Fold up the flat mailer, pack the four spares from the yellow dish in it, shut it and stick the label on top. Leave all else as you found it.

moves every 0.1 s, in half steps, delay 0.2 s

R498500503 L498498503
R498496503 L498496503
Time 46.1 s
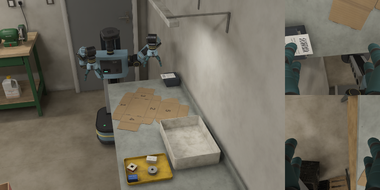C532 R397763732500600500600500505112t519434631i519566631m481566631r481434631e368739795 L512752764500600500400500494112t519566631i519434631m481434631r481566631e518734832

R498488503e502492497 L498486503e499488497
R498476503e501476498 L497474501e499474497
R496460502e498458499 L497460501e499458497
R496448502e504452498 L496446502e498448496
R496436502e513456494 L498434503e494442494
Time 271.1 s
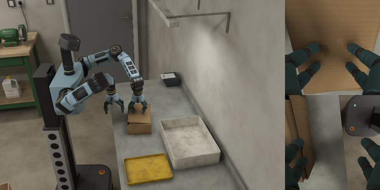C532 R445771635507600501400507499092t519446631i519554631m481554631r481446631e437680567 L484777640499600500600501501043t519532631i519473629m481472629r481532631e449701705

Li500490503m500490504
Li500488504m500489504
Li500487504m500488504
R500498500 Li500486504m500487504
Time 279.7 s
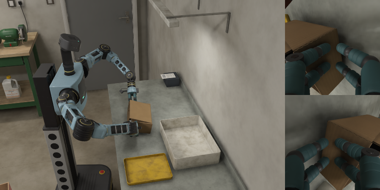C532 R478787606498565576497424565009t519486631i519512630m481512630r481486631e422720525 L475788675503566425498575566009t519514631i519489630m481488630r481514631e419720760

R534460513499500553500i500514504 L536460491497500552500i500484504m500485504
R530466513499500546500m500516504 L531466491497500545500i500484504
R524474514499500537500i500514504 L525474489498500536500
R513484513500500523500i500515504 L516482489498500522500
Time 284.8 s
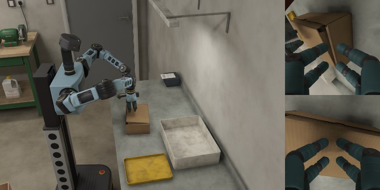C532 R473773640500600500476500597011t519486631i519514631m481514631r481486631e445693572 L471776681522563425519572566012t519514631i519486631m481486631r481514631e400722767

R498514496
R498508499
hold
hold
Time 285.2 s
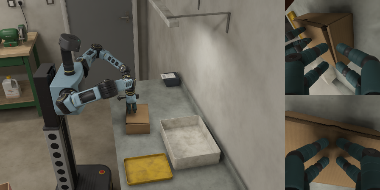C532 R472778641500600499475501597011t519486631i519514631m481514631r481486631e447695575 L471775680522563425519572566012t519514631i519486631m481486631r481514631e400722767

hold
R498508499
R498516499
R498520499
R499518497
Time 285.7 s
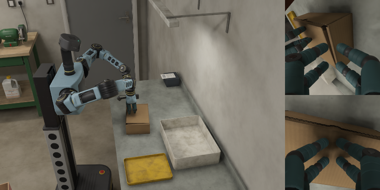C532 R473779641500600500475500597011t519486631i519513631m481514631r481486631e447696575 L471775681522563425519572566012t519514631i519486631m481486631r481514631e400722767

R499512497
hold
hold
hold
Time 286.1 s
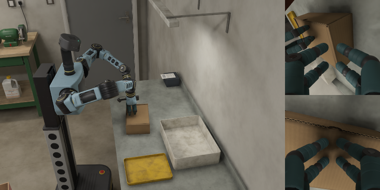C532 R473781641500600500475500597011t519486631i519514631m481514631r481486631e447697575 L471775681522563425519572566012t519514631i519486631m481486631r481514631e400722767

Re502502501 Le500508500
hold
Rr500500501e502504501 Le496522500
hold
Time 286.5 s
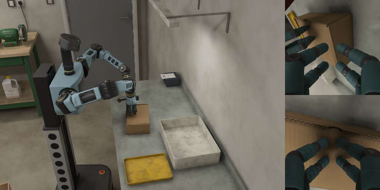C532 R473781641501600500475500597011t519486631i519514631m481514631r481486631e447696575 L471775681522563425519572566012t519514631i519486631m481486631r481514631e400723767

Re502504501 Le495526501
Rr500499501 Le494524499
hold
Le495524497
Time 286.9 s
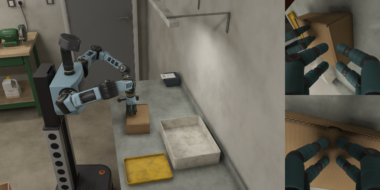C532 R473781641501600500475500597011t519486631i519514631m481514631r481487631e447697575 L471775681522563425519572566012t519514631i519486631m481486631r481514631e399726767

Le494526499
Le495532497
Rr500498501 Le496534495
Le493536496
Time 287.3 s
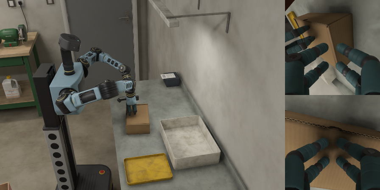C532 R473781641501600500475500597011t519486631i519514631m481514631r481487631e447697575 L471775681522563425519572566012t519514631i519486631m481486631r481514631e399729767

Le492542493
L498498499501500498500e492548490
Rm500500501 L499498497e489562487
Le489574480
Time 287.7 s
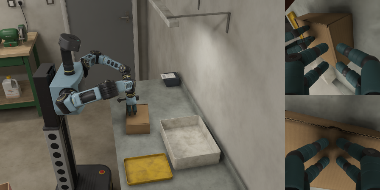C532 R473781641501600500475500597011t519486631i519514631m481514631r481487631e447697575 L471775681522563425519572566012t519514631i519486631m481486631r481514631e398735767

L499500497500500500500e491590469
Rm500501500r500498501 L500500500e488602458
Le490612443
R499502497t500502500i500498500m500499500r500501500 L503496511503498499500t500507500i500493500m500493500r500508500e490604438
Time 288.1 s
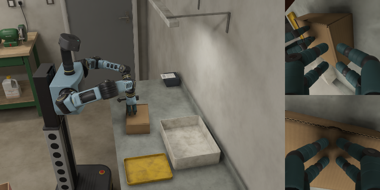C532 R473781641501600500475500597011t519486631i519514631m481513631r481486631e447696575 L471775680522563425520572566012t519514631i519486631m481486631r481514631e396746764

R500486493t500508497i500490496m500489496r500510496 L510486554508494498500t500512500i500489500m500489500r500512500e487556467
R502468489t500516492i500477488m500476488r500523488 L521476603515488497500t500510500e483504502
R505456480t500522488i500468480m500467479r500533479 L526466636521484496500e482466527
R507454472t500516491i500476485m500475484r500525484 L530462650522482494500e486454531
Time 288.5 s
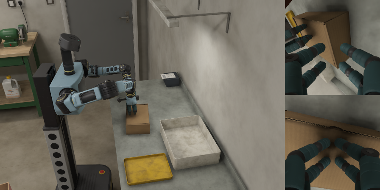C532 R473780640500600500475500597000t519494629i519506628m481506628r481494628e447696574 L473774688524565428518570569030t519524631i519477631m481477631r481523631e392762756

R512462460t500494503i500507503m500506503r500493503 L537466650521480496500e491456527
R516472454t500496502i500504502m500503501r500497501 L546474646515472495500e493468519
R519480448499502502500t500496501r500497501 L555486635498452492500e483500502
R521486449t500502499i500496498m500495498r500505498 L563496625481430489500e470530484
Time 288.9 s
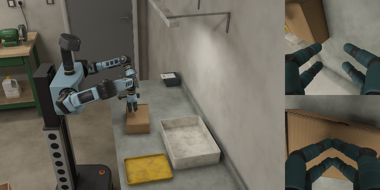C532 R475773635500600500475500597000t519491630i519507629m481507629r481492629e445693569 L479769714534572439510562578034t519525631i519475631m481475631r481526631e390756760

R519486448t500509496i500487493m500486493r500514493 L571506621469414486500
R519488448500500500500t500515492i500479487m500478487r500522487 L578512616462408485500
R520488447t500510495i500485492m500484491r500516491 L582516613461406484500
R520488447t500503499i500495498m500494497r500506497 L584516610461404484500
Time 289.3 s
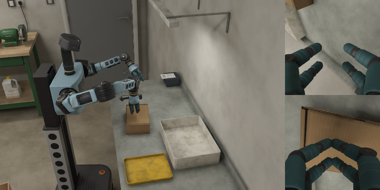C532 R479770627500600500476500597000t519493628i519504627m481505628r481494628e443693562 L491770735562561450482573567034t519525631i519475631m481475631r481526631e385762757

R520488447t500496502i500504502m500503501r500497501 L585516608462404482500
R518490450i500504502m500503501r500497501 L587514609462404482500
R511492465 L588514607462406482500e560556438
Rt500502498i500497498m500496498r500504498 L587518605465410481500e594568404
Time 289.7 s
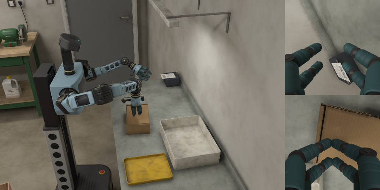C532 R482769619500600500476500597000t519491630i519506628m481507629r481492629e441693558 L504773752584548475462585537034t519525631i519475631m481475631r481526631e385767753

R501498494t500509495i500487493m500486493r500514493 L586544583471428485500e609566386
Rt500514493i500479488m500479488r500521488 L579566556481448489500e604544394
Rt500515492i500479486m500477485r500523485 L555558525490472494500e572522429
Rt500508496i500488493m500486492r500514492
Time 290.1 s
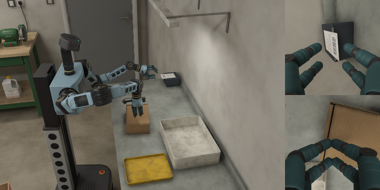C532 R483768616500600500476500597000t519493628i519504627m481505628r481494628e440694555 L520780772592539511461592498034t519525631i519475631m481475631r481526631e402779736

Rt500501500i500498499m500496498r500504498
Rt500495502i500506502m500504501r500496501 L500494496501498498500
Rm500504501r500496501
Rt500497501
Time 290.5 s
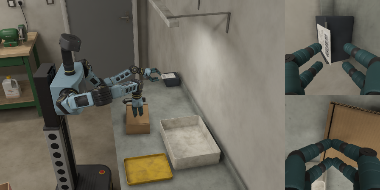C532 R483768616500600500476500597000t519492628i519505628m481506628r481494628e440694555 L523785773591538515463593494034t519525631i519475631m481475631r481526631e406780731

Rt500508496i500488494m500488494r500512494 L501496498
Rt500519490i500474484m500474484r500526484
Rt500524485i500467475m500467474r500533475
R498500496t500518489i500474481m500473480r500527480
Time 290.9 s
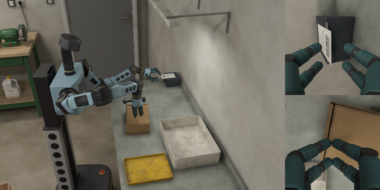C532 R483768616500600500476500597000t519493628i519505627m481505628r481494628e440694555 L524784772591538515463593494034t519525631i519475631m481475631r481526631e406780731

Rt500511493i500482488m500481487r500519487
R498500496t500505498i500491495m500490494r500510494
Rt500499501i500501500m500499499r500501499
Rt500494503i500508503m500506502r500494502
Rt500495502
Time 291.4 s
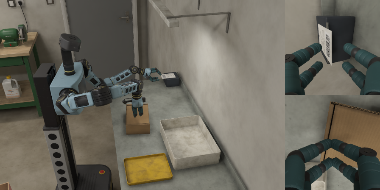C532 R483768616500600500476500597000t519492628i519504627m481505627r481494627e440694555 L524784773591538515463593494034t519525631i519475631m481475631r481526631e406780731

Rt500498501i500503501m500503501r500497501
Rt500512494i500483491m500484491r500516491
Rt500523486i500468478m500469478r500531478
Rt500524484i500467473m500466472r500534473
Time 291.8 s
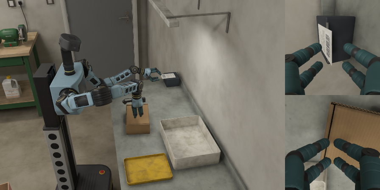C532 R483768616500600500476500597004t519489630i519509629m481509629r481490629e440694555 L524784773591537515463593494034t519525631i519475631m481475631r481526631e406780731

Rt500518488i500474480m500473479r500527480
Rt500512494i500482488m500481487r500519488
Rt500505497i500491494m500489493r500510494
Rt500499500i500500499m500498499r500501499
Rt500493503i500509503m500507503r500492503
hold
Rt500500501i500500501m500500499r500501500
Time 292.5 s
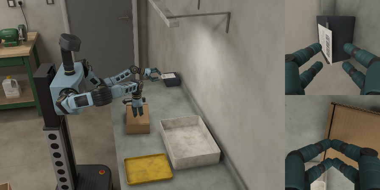C532 R483768616500600500476500597000t519492628i519505626m481506627r481493627e440694555 L524784773591537515463593494034t519525631i519475631m481475631r481526631e406780731

Rt500515492i500479488m500480487r500521488
Rt500526484i500465474m500466474r500535474
Rt500523484i500469474m500469474r500531474
Rt500517490i500476482m500475482r500525481
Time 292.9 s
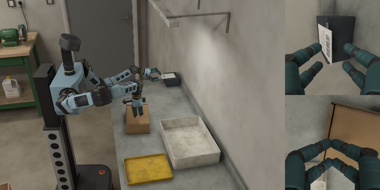C532 R483768616500600500476500597000t519493627i519503625m481505625r481494626e440694555 L524784773591537515463593494034t519525631i519475631m481475631r481526631e406780731

Rt500510494i500484489m500483489r500517488
Rt500504497i500492495m500492495r500509494
Rt500498501i500502500m500501500r500499500
Rt500493503i500510504m500509504r500492504
hold
Rt500501500i500501501m500499500r500501500
Rt500516493i500479489m500478488r500521488
Rt500526484i500465474m500464473r500535473
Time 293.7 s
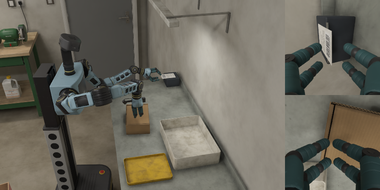C532 R483768616500600500476500597008t519487630i519511628m481512629r481488629e440694555 L524784773591537515463593494034t519525631i519475631m481475631r481526631e406780731

Rt500522485i500469474m500469474r500532474
Rt500516490i500476482m500476481r500525481
Rt500510494i500484489m500483488r500518488
Rt500504498i500493495m500492495r500509495
Rt500498501i500502500m500501500r500500499
Rt500493503i500510504m500508504r500492504
Rt500493503r500492503
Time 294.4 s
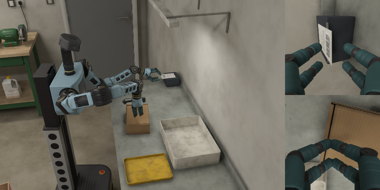C532 R483768616500600500476500597000t519493627i519503625m481505626r481494626e440694555 L524784773591537515463593494034t519525631i519475631m481475631r481526631e406780731

Rt500499501i500502502m500501501r500499501
Rt500514493i500481490m500480489r500520489
Rt500525485i500466475m500466475r500535475
Rt500524484i500467473m500468473r500533473
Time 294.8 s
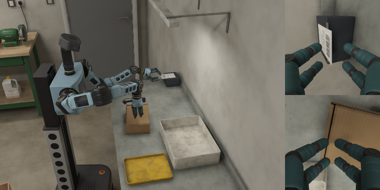C532 R483768616500600500476500597008t519487630i519511629m481511629r481488629e440694555 L524784773591537515463593494034t519525631i519475631m481475631r481526631e406780731

Rt500517490i500476482m500475481r500525481
Rt500511494i500484489m500482488r500517488
Rt500504498i500492496m500491495r500509495
Rt500498501i500501501m500500499r500501500
Rt500493503i500509504m500508503r500492503
hold
Rt499500500i500501500m500500501r500499500
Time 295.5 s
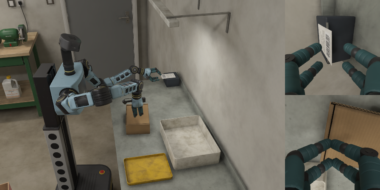C532 R483768616500600500476500597000t519491628i519505626m481507626r481493627e440694555 L524784773591537515463593494034t519525631i519475631m481475631r481526631e406780731

Rt500515493i500480488m500480488r500520488
Rt500526485i500465474m500466474r500535474
Rt500522486i500469475m500469474r500531475
Rt500516490i500477483m500476482r500524482
